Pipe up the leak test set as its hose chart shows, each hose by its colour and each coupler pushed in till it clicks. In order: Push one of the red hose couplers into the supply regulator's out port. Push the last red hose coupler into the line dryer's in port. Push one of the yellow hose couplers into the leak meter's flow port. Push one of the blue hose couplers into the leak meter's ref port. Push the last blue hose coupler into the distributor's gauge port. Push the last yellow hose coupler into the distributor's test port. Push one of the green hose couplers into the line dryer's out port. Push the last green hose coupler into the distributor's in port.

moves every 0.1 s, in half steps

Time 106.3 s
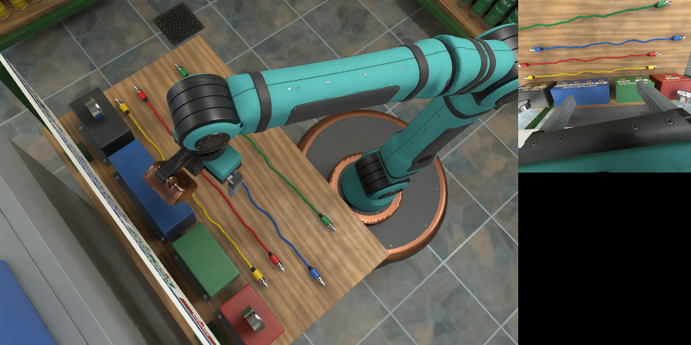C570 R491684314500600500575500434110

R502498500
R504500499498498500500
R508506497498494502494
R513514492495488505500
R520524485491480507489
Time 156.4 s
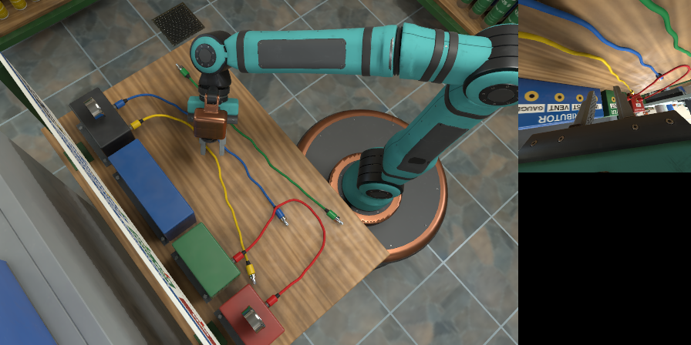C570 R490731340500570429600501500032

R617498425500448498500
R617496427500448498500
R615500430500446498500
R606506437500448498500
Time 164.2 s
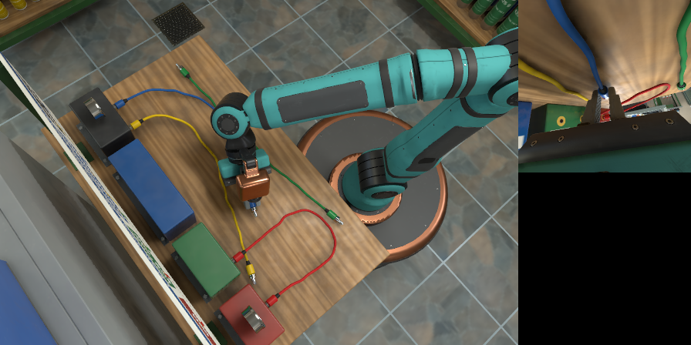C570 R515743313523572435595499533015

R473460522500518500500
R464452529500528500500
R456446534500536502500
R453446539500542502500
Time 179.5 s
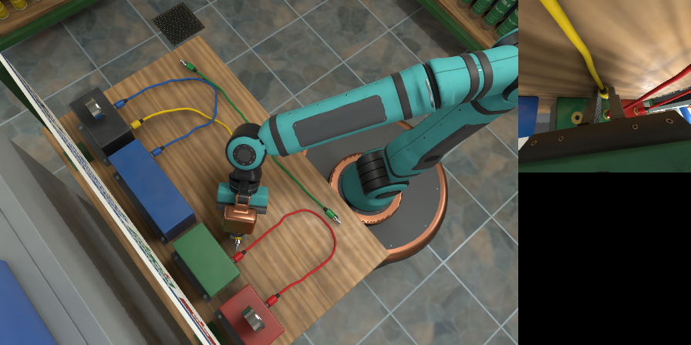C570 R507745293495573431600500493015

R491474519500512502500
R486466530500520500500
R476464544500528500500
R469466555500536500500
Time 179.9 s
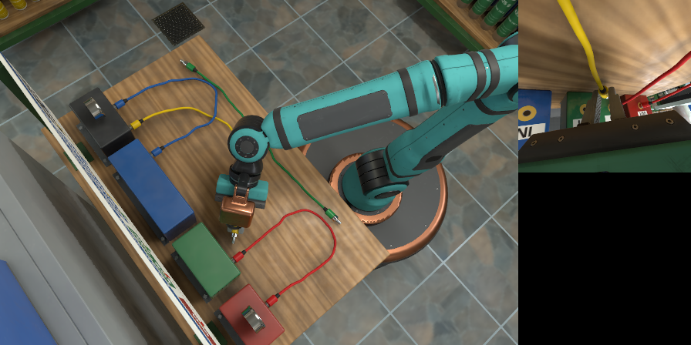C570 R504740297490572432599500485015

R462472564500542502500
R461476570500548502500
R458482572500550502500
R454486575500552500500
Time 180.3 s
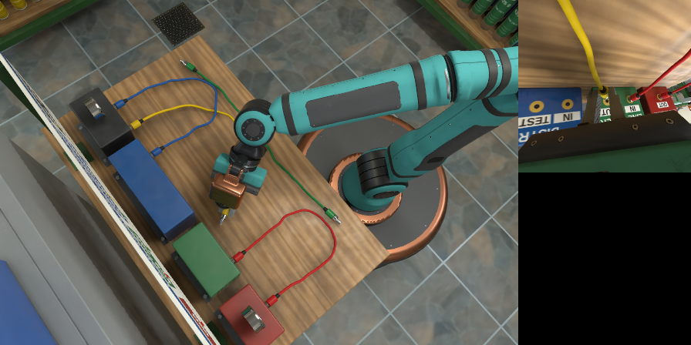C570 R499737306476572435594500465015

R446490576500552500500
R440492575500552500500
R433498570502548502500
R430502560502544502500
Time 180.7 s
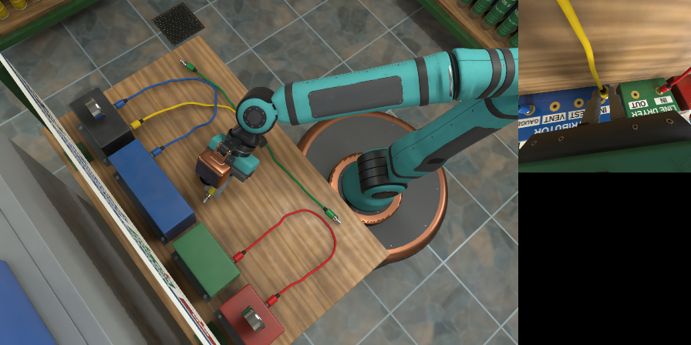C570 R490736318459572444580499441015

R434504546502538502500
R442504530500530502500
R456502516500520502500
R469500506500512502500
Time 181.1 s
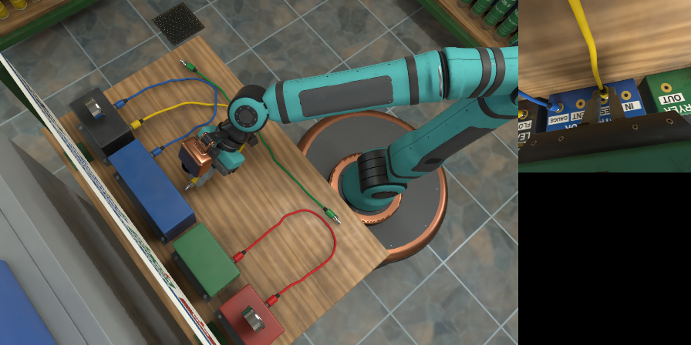C570 R479737325449572454566500425015

hold
R492498501500504500500
R498498500
hold
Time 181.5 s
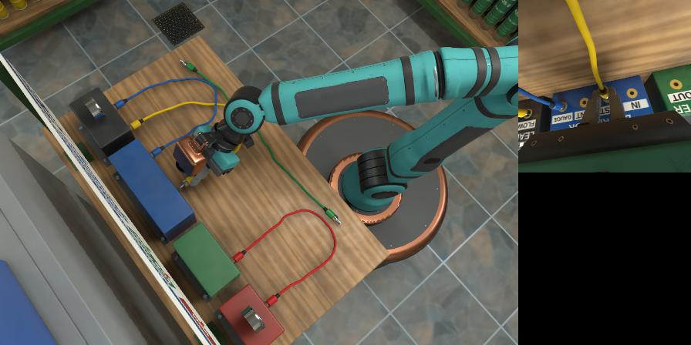C570 R477737325447572456564500423015

hold
hold
R499498496
R495498493
R493498491
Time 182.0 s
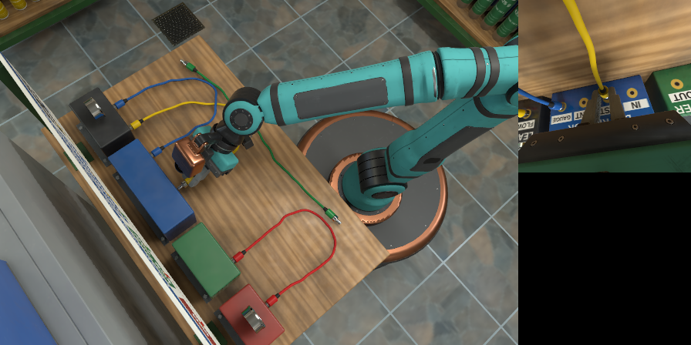C570 R476737325447572456564500423015

R490498489
R490498489
R488498489
R486498488
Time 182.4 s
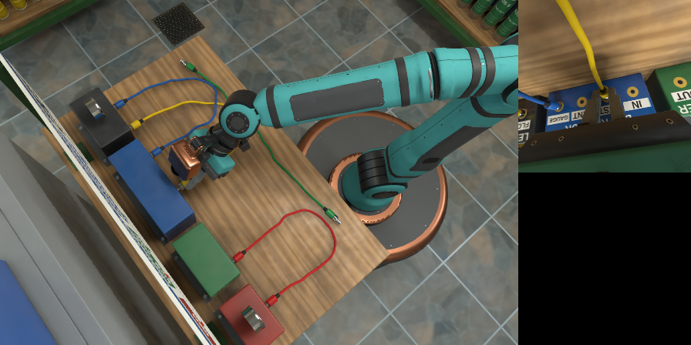C570 R474737323447572456564500423015

R486498486
R484498486
R484498486
R486498488
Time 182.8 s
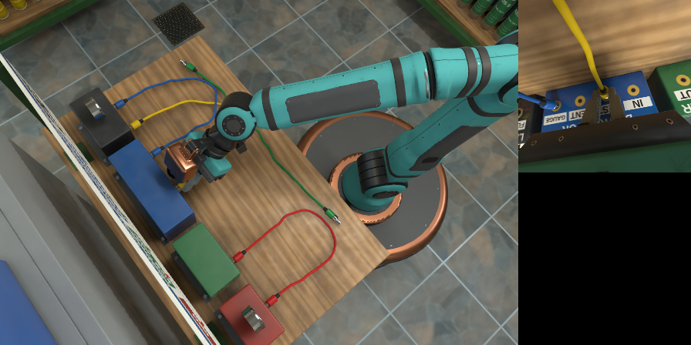C570 R472737321448573456564500423015

hold
hold
R500498498
R505498503
R506498503
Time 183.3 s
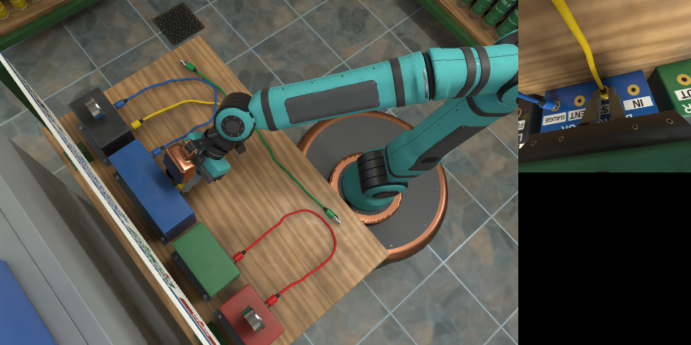C570 R472737321448573456564500423015

hold
hold
R504498501500500500523
R502498500
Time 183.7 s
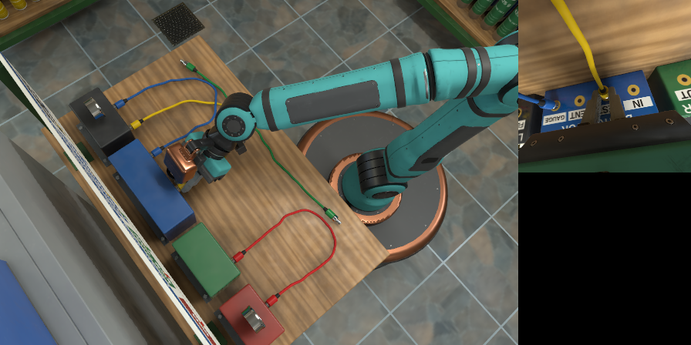C570 R472737321447572456564500423019

hold
hold
hold
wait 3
R509490505
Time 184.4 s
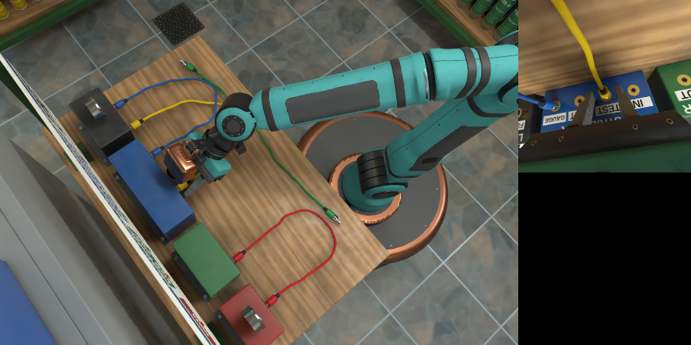C570 R472737321447572456564500423038

R516484510500498500500
R530474514500494500500
R544470514500488500500
R564468511500480500500
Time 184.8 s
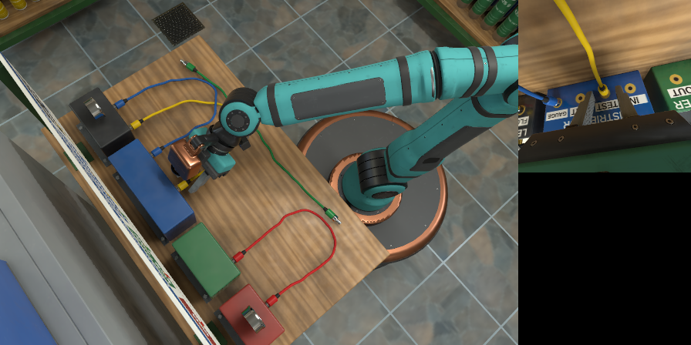C570 R476734323448572455566500425038

R577472505500470500500
R591480498502460500500
R595486489502454500500
R599492484502450498500
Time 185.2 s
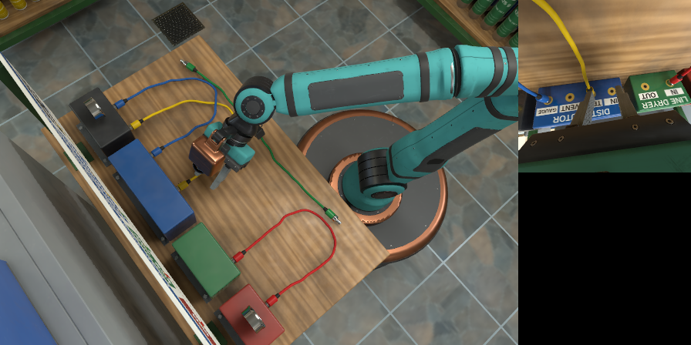C570 R488731323457573447578501438038

R600494482500448498500
R600496482500448498500
R602494482500446498500
R602496482500446498500
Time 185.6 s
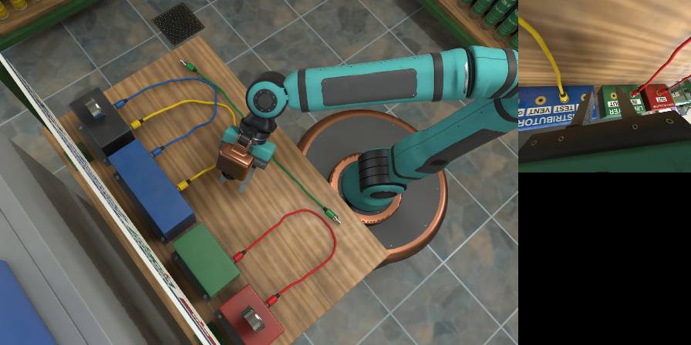C570 R502730320471573438591501458038

R603496484500446498500
R603496484500446500500
R603496484500446500500
R603496484502446500500
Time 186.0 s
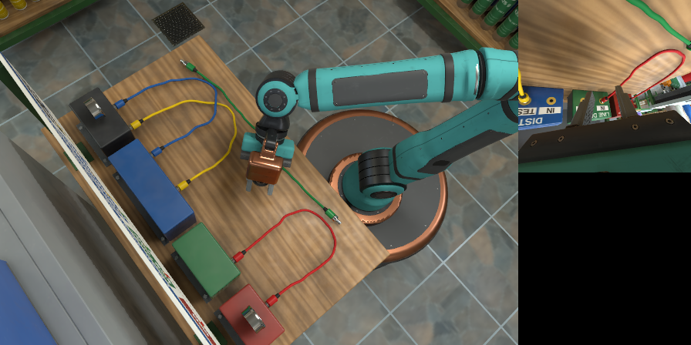C570 R519730317492573433599501490038

R603494484502446498500
R603494484502446498500
R601496486500448498500
R601496486500448498500
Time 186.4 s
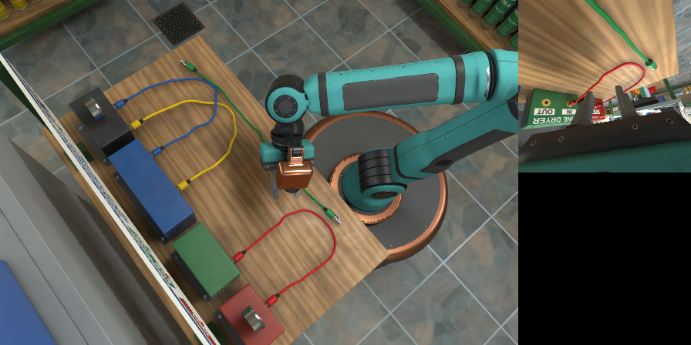C570 R535729315511574434598501518038

R603496486500446498500
R601496486500446500500
R599498486500446500500
R589506490500450500500
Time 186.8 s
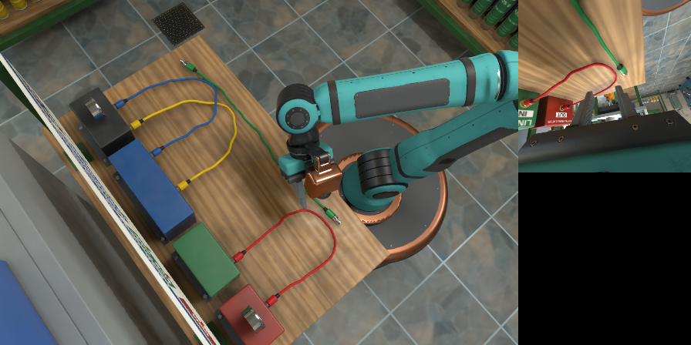C570 R551729312529574440589501545038

R580514491502452498500
R560528494502458498500
R540534497500464498500
R522534499500474500500
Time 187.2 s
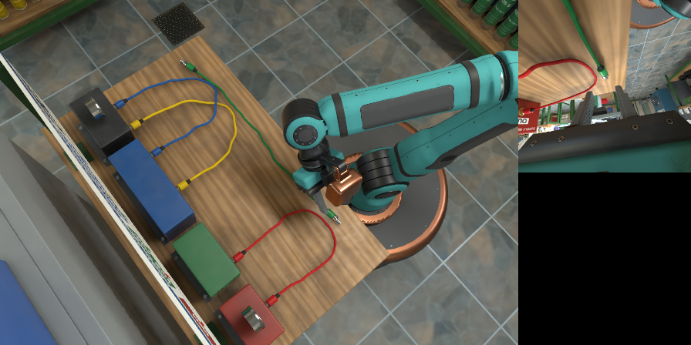C570 R561732311542574448578501563038

R512528500500482500500
R506518501
hold
hold
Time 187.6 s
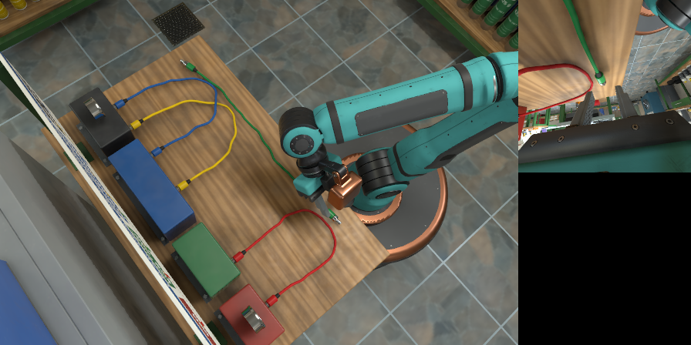C570 R563736311547574452571501570038

hold
hold
R502506500
R504512499
R506524497
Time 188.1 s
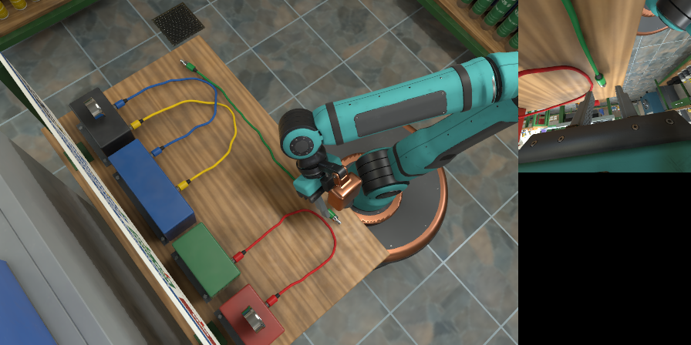C570 R563738311547574452571500570038

R507532495
R507534493498500500500
R505528495498502500483
R506516497500502498500
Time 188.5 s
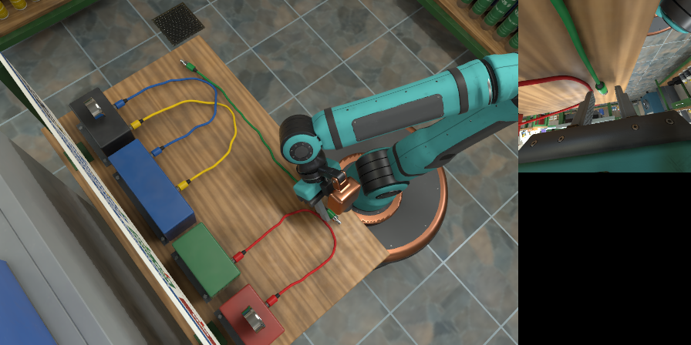C570 R564743310547574452571501570026

R504508501
R502508502
R502510502
R502510502
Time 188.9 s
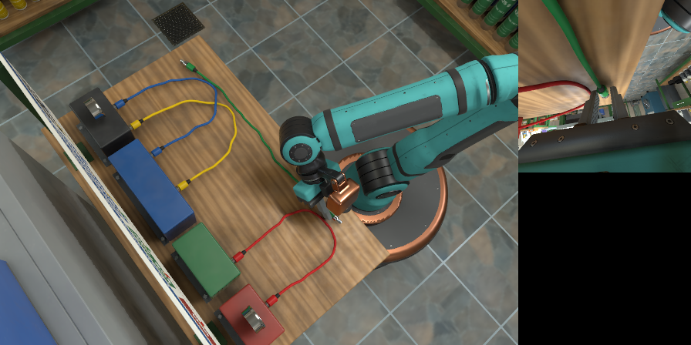C570 R564744309547574452572500570021

hold
hold
hold
R500498502500500500479
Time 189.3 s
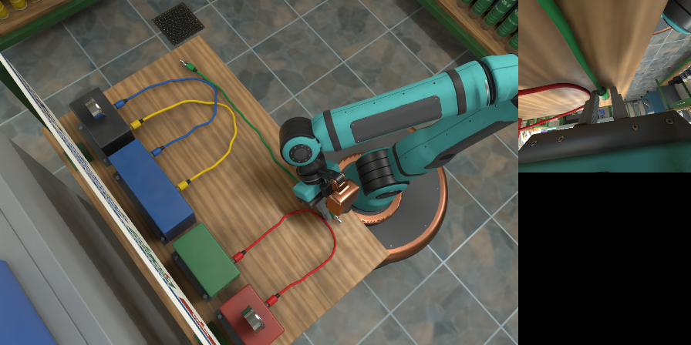C570 R564745310547574452572500570021

hold
hold
hold
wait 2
R498490498
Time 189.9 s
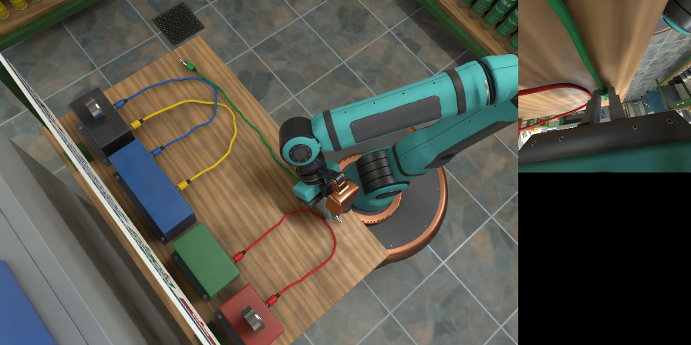C570 R564745310547574452572500570015

R494482497500504500500
R485466492500512500500
R476454487500520500500
R467440482500530500500
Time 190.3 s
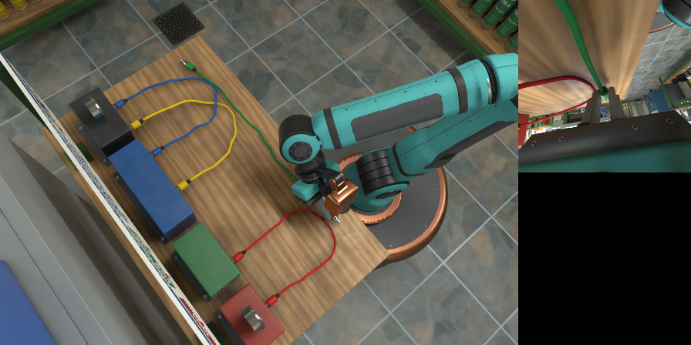C570 R562741308545574450575500566015

R461432477500538500500
R456428476500546500500
R454428474498550500500
R452428474498552502500
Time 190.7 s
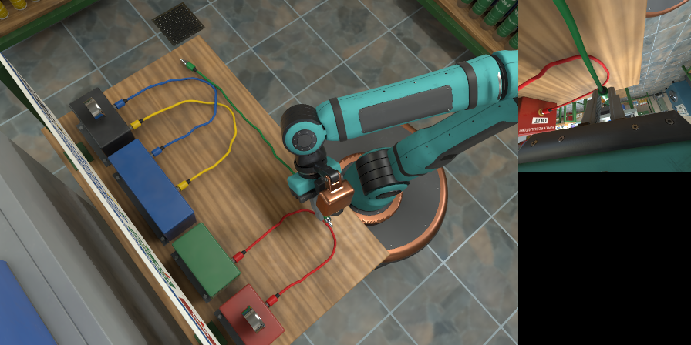C570 R555731305533574442588499548015

R452428474498552502500
R452428474498552502500
R452428474498552500500
R452432476498552500500
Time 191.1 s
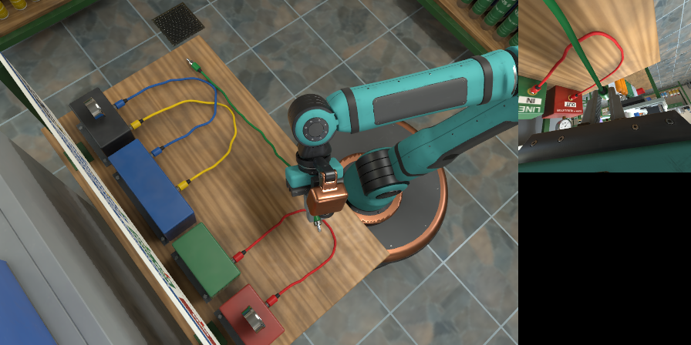C570 R548720300515574435598499522015

R451438479500552500500
R445454481500552500500
R438474486500554502500
R428500494498554502500
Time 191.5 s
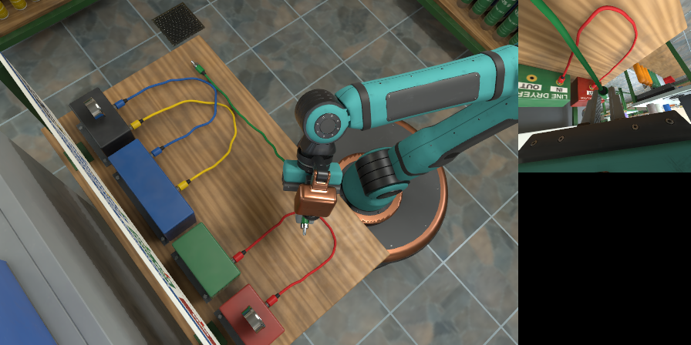C570 R539712297497574433600499494015

R423522499498554502500
R418540503498552502500
R414550508500552502500
R412556508500552502500
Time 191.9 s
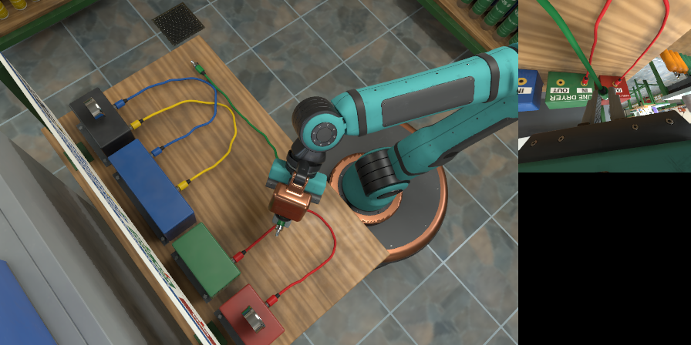C570 R527717297478574436594499466015

R413558510500552502500
R415558510500552502500
R417558510500550502500
R422558507502548502500
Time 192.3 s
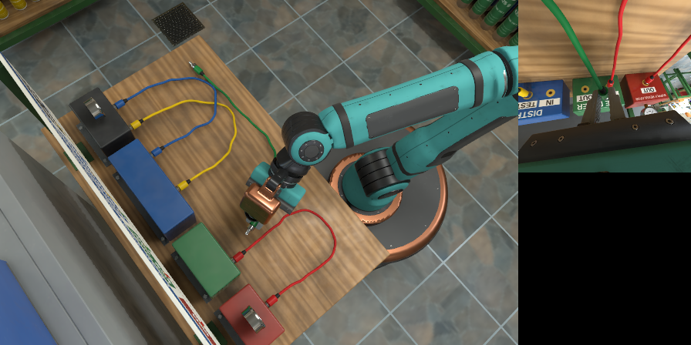C570 R514725298463574444583499444015

R428556504502542502500
R440552502500534502500
R452544501500526502500
R468534500500518500500
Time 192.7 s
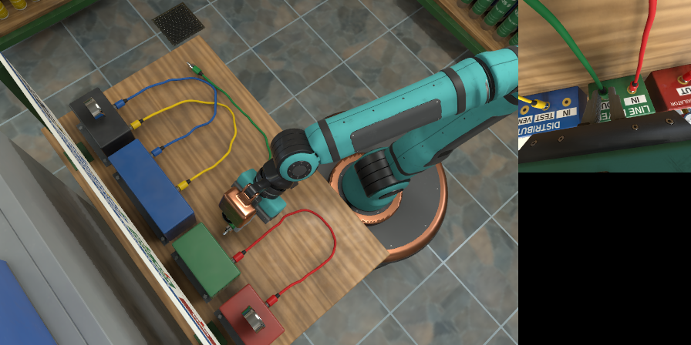C570 R502734298451574454568499426015

R480524499
R490512499500506500500
hold
hold
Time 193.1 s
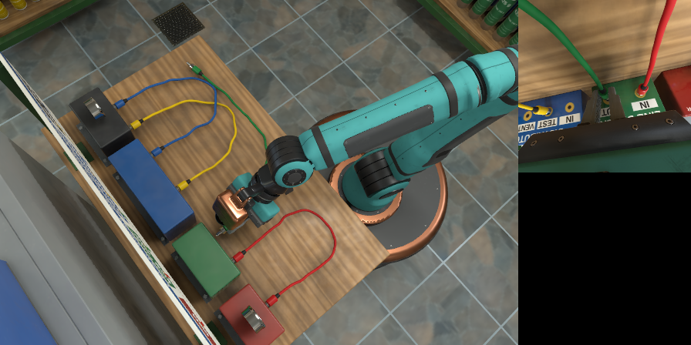C570 R500737298449574457564499423015

R500500502
hold
hold
hold
hold
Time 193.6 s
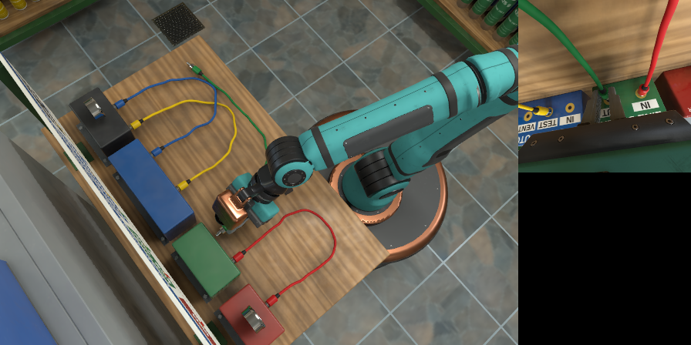C570 R499738298449574457564499423015

R497496496
R493494493500502502500
R488494489
R488496489
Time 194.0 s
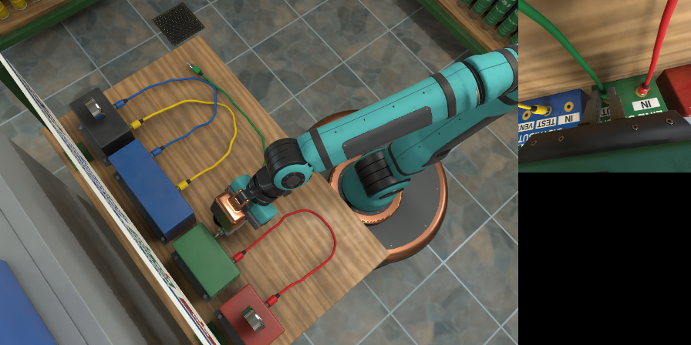C570 R498737297448574457563500423015

R488496489
R488496489
R486496488
R484498488
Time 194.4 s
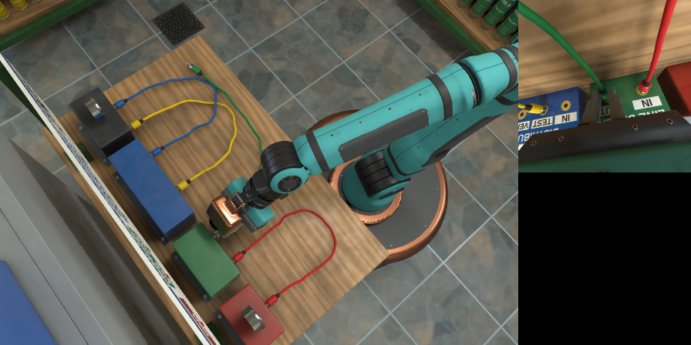C570 R496737295448574458563500422015

R482498486
R484498486
hold
R489498491
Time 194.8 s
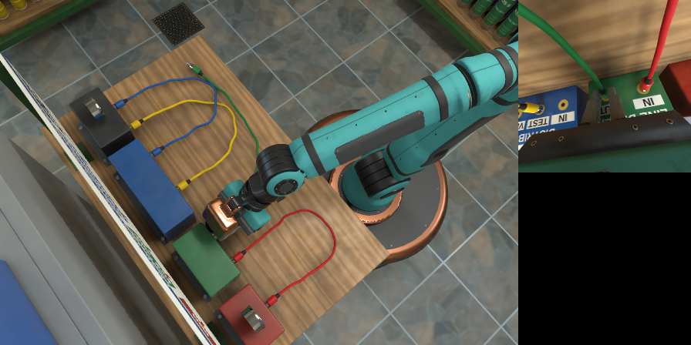C570 R495737294448575458563500422015

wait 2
R498498500
R503498504
R505498503
R505498503
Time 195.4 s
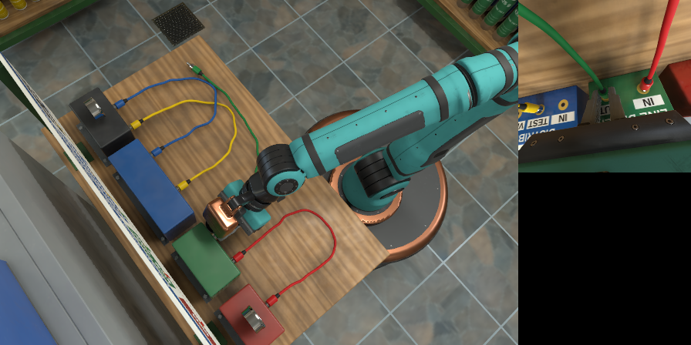C570 R495737294448574457563500422015

hold
hold
hold
R502498502502500500523
R500498502
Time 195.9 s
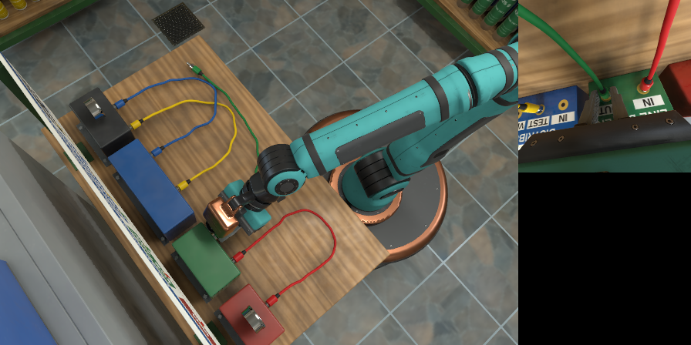C570 R495737294448574458563500422032

hold
R500498500
hold
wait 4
R507490507
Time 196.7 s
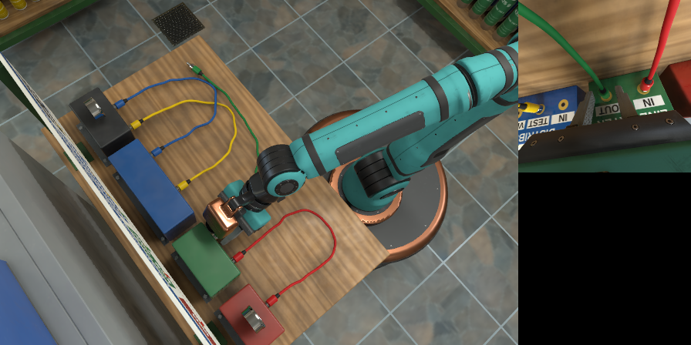C570 R495737294448574458563501422038

R512484514
R517474532498504500500
R517470552498512500500
R509470582498522500500
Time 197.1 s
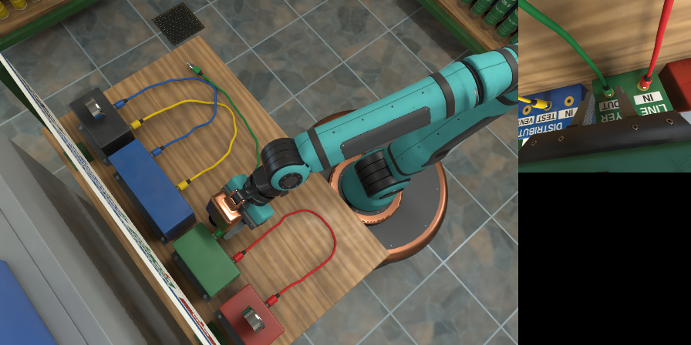C570 R496734297447574459562500421038

R501474607500532500500
R486482629500542500500
R477490642500548500500
R470494651500552500500
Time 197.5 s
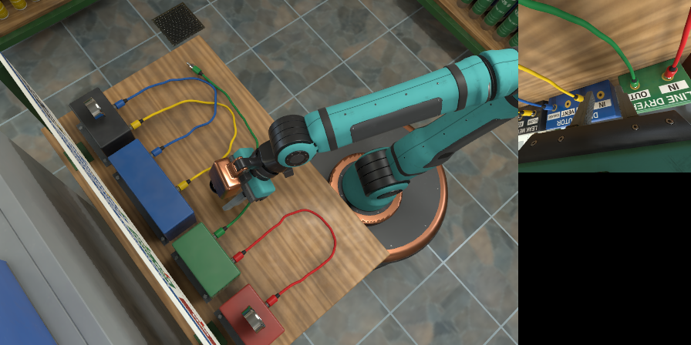C570 R496731313441574467548499412038

R467496654500554502500
R467496656500556502500
R467498656500556502500
R467498656500556502500
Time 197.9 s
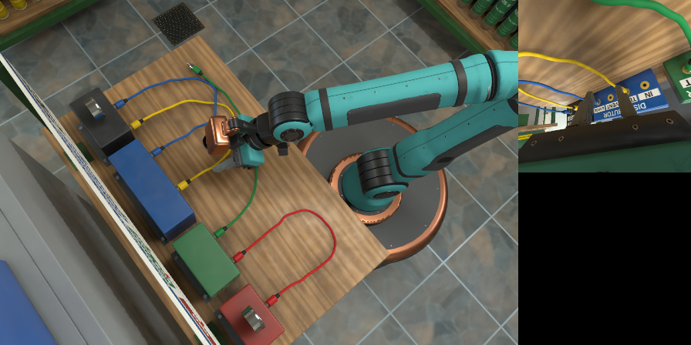C570 R490731339433573487518498402038

R467498656502556502500
R467496658502556502500
R467496658502556502500
R467496658502556502500
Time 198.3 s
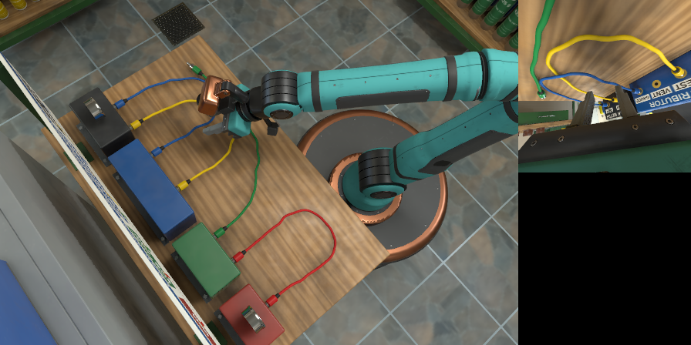C570 R484731363432573507489498401038

R469498656502556502503
R469498656502554502500
R471498653502554502500
R473506643502554502500
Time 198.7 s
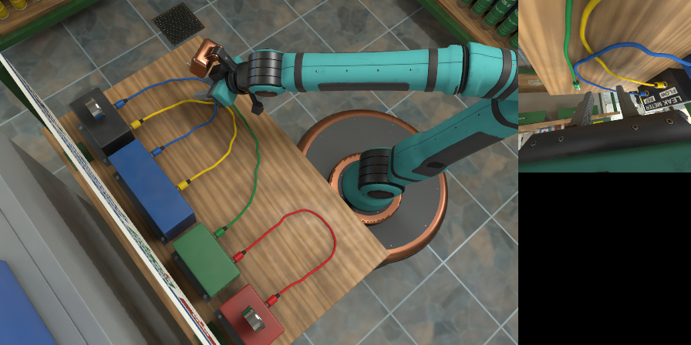C570 R479731387436573526461498408041

R477514624502552502500
R483528595502546502500
R489534566502538502500
R493534537502526502500
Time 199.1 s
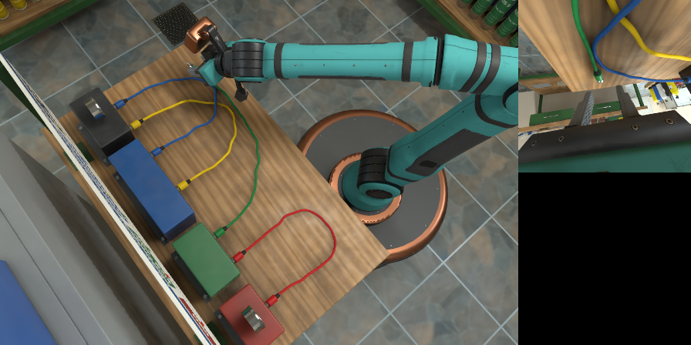C570 R476735404445572541439498421041

R498528518502518500500
R501518508
R502508502500506500500
hold
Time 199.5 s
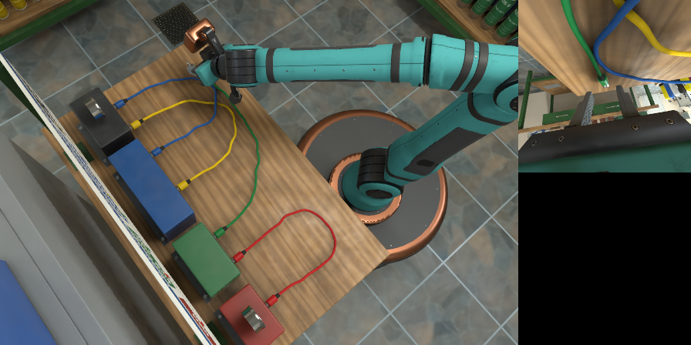C570 R476739406448572546433499426041

hold
hold
hold
R502502502500498500500
R500506502500496500500
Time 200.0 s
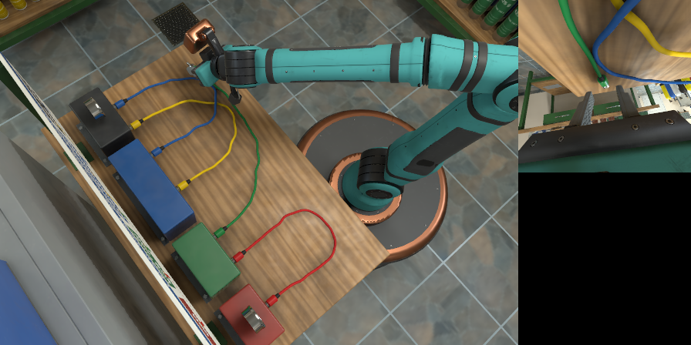C570 R475739406448572546433499426041

R499514504502492500500
R499520506502488502500
R499520506502488502500
R501516506500490500480
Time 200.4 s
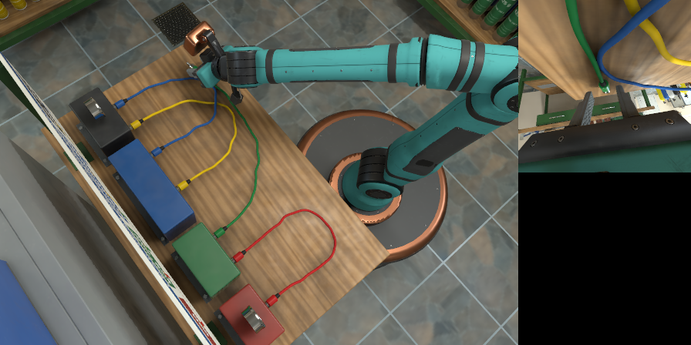C570 R475742407445572543437499422040

R503508504502494500500
R503504504
R504506501
R502508502
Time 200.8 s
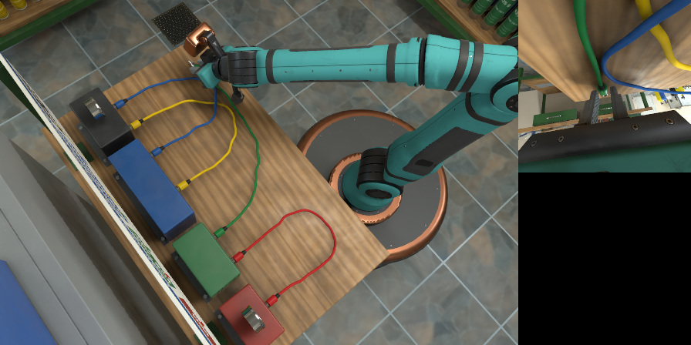C570 R475743407445571543438500421021

R502508500
hold
hold
hold
R504498501500500500479
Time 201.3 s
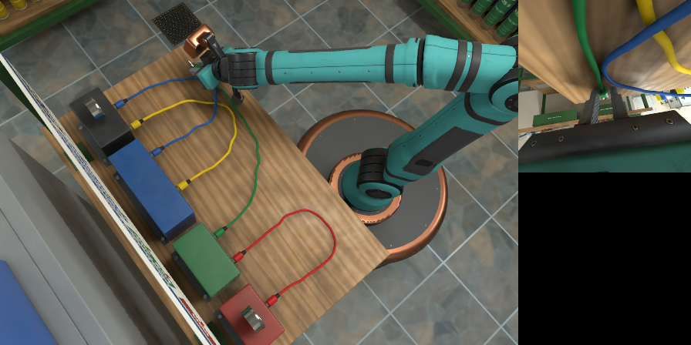C570 R475745407445571543439500421021

hold
hold
R502498500
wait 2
R502490498500498500500
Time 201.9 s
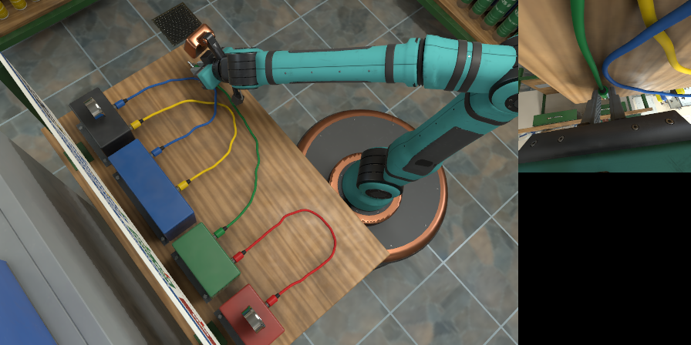C570 R475745407445571543438500421015

R501480492500496500500
R502464482500488500500
R502452467500480500500
R499442452500470500500
